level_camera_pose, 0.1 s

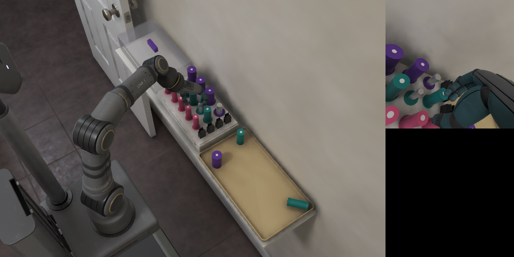R -50 1201 898, 1 100 -4, 100 -1 2, 34, tips 13 16 105, 18 62 105, 3 64 106. Base. Camera 1347, -4 83 55, 100 4 0
R488800475501600496600499502034t500500500i500500500m500500500 B500500500

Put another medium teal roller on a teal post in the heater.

R503801467500600497600500493041t500496500i500503501m500503500
